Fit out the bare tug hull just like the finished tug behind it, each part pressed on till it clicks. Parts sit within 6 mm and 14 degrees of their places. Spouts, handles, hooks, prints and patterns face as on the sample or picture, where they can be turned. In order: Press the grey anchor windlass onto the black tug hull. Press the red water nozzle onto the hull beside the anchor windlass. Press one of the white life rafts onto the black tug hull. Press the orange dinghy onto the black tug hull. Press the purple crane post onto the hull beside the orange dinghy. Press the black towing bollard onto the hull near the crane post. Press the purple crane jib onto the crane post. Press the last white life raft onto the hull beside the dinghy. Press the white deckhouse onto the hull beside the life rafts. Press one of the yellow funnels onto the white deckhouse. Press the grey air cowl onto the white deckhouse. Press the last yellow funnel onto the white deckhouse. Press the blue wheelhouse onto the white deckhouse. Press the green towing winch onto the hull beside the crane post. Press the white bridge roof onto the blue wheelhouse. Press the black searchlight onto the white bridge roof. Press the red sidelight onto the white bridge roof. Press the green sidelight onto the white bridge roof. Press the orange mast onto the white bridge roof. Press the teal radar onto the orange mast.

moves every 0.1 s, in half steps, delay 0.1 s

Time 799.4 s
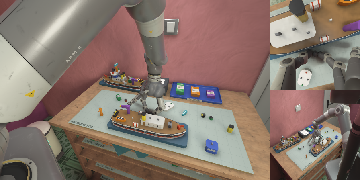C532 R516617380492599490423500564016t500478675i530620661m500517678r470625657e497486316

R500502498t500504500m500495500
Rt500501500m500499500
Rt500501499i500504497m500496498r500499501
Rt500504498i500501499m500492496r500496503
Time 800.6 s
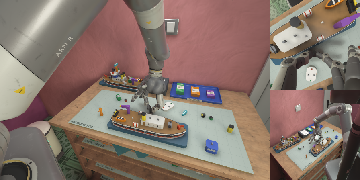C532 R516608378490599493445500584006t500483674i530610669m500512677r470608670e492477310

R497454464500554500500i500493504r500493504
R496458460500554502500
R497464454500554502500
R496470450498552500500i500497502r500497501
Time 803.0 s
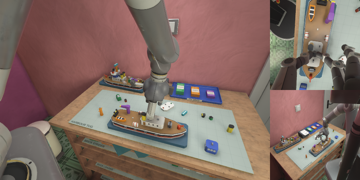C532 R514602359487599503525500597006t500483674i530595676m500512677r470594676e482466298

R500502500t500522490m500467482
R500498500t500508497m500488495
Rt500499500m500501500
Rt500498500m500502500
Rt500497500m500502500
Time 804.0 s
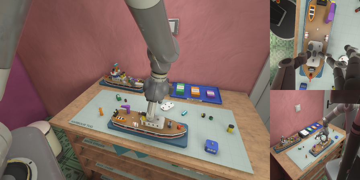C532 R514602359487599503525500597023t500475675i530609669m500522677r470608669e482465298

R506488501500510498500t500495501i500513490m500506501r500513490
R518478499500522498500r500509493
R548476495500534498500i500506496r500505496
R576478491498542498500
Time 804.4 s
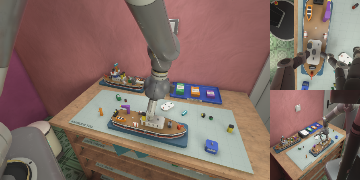C532 R517599359489599504537500593033t500471676i530623658m500527678r470623658e481464297

R590486491498548498500
R594492492497550496500
R594494490497550496500i500501499
R594496490497550496500
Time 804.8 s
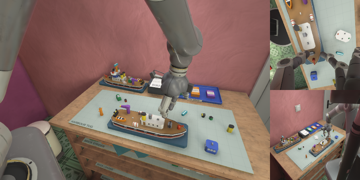C532 R537596356492600506568501573034t500470676i530623658m500528678r470625657e486468298

R594500490497550496500i500502498
R594502492497550494500
R594504492497550496500
R592504492497550496500
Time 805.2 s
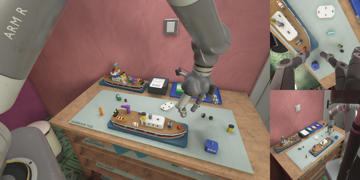C532 R558596354497600505591501541034t500470676i530623659m500528678r470625657e493475303

R594508492495548497500
R594510492495548497500
R594512492495550497500
R592516492498548498500
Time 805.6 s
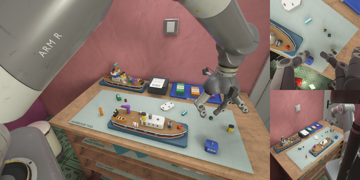C532 R579597352499600503600501504034t500470676i530623659m500528678r470625657e502488308

R590522493498546498500i500503497
R584532492498540498500
R556542495498528498500
R528546497498518498500
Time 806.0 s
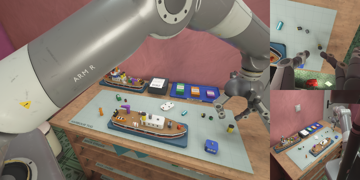C532 R598603349499600500596501471034t500470676i530623659m500528678r470625657e512507312

R508532500500508498500
R502516500
R500504500
R500502500
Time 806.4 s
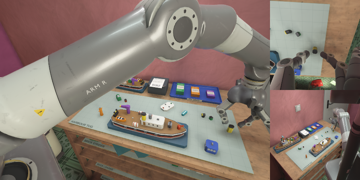C532 R600609349499600500594501466034t500470676i530622659m500528678r470625657e514510313

hold
hold
R500502500t500501500i500502498m500498500
R498510500t500505500m500494500
R498520500
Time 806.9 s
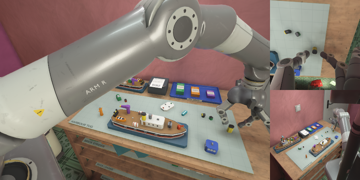C532 R600610349500600500594500466033t500470676i530622660m500527678r470625657e514510313

R500522500t500505500m500494500
R500516500t500505500m500494500
R500510500t500505500m500494500
Rt500505500m500494500
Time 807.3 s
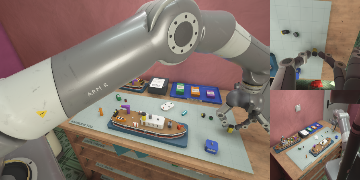C532 R600614349500600500594500466019t500477676i530621660m500519678r470625657e514512313

R500502500t500502500m500498500
Rt500502499m500495498
Rt500505498i500499500m500491496r500496503
Rt500507497i500495504m500487495r500492507
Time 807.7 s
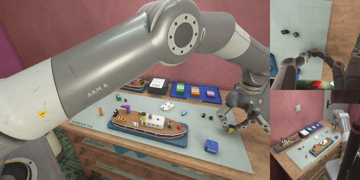C532 R600614349500600500594500466015t500478676i530621660m500517678r470624657e514512313

Ri500493506m500488495r500490508
Rt500508497i500494504r500492506
R500498500t500510496m500484493
R498486500t500520492m500470485
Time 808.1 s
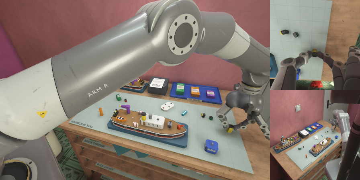C532 R600615349500600500594500466014t500479675i530611668m500516678r470612667e514512313

R492470502500498500500t500530485i500495503m500456473r500497502
R470454504i500493504m500456472r500496502
R447444508500498498500i500492505r500496503e462418491
R425444511i500493504m500455472r500495503e449406492
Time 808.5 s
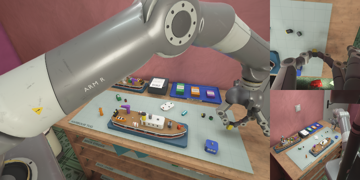C532 R595607350500600500594500467012t500481675i530605671m500516678r470608670e509501312

R411452513500498500500i500494503
R403462515498498500500r500499501
R401468515498498500500i500496501r500498501
R401472513i500496501r500499501
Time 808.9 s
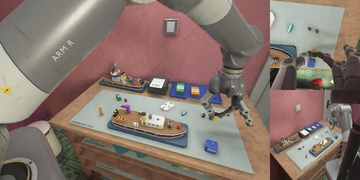C532 R576597353502600500595498468011t500481675i530598675m500516678r470605672e495482312

R401474513498498500500i500497501r500500499
R399478514
R399482516500498502500r500503498
R399484516500496502500
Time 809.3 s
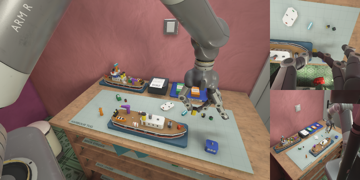C532 R553592357502600499595497469011t500481675i530595676m500516678r470601675e481469310

R399486514498496500500
R397490516
R397492516
R399496514500498500500
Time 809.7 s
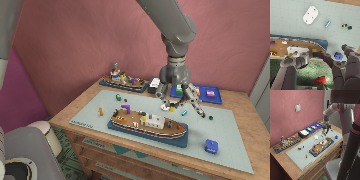C532 R531589361503600499596497471011t500481675i530595676m500516678r470606672e467461308

R401502513
R417512512
R439522510498498502500
R466528505
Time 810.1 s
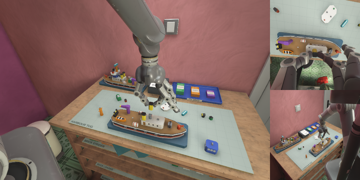C532 R511591364504600499596496472011t500481675i530595676m500516678r470606672e459458307

R488526500
R500516500
R502508500
hold
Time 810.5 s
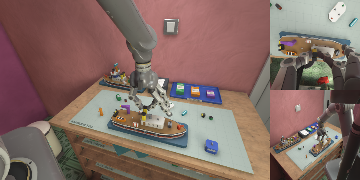C532 R508596364503600499596497473011t500481675i530595676m500516678r470606672e461459309

R502502500
hold
R500500500
hold
